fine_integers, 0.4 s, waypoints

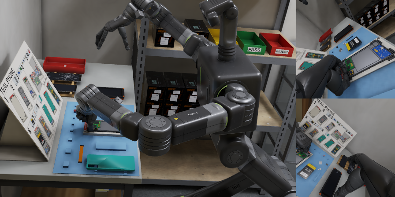R 451 -225 253, 0 0 -100, 100 0 0, 96, tips 15 -12 123, 21 106 124, 4 106 125, -13 107 122, -28 104 102. L 531 26 18, 0 0 -100, -4 100 0, 0, tips 17 -38 106, 19 -53 108, 7 -44 74, -10 -40 66, -22 -40 59. Base. Camera 548 1324 886, -15 -86 -48, -99 11 11
45102,-22481,25321,-22195,-22189,16,9600,1492,-1204,12306,2112,10564,12424,394,10632,12533,-1256,10668,12163,-2815,10435,10223,53096,2561,1780,654,-31373,21,0,1748,-3777,10629,1900,-5281,10758,670,-4369,7403,-1013,-3969,6574,-2154,-3952,5946,0,0,0

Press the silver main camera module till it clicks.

45070,-22481,25331,-22191,-22186,21,9600,1492,-1200,12307,2112,10562,12425,393,10631,12533,-1256,10666,12164,-2815,10434,10224,53090,2617,804,1130,-31367,19,0,1748,-4150,10685,1915,-5115,10779,665,-4375,7420,-1016,-3971,6573,-2113,-3963,5908,-8,1,0
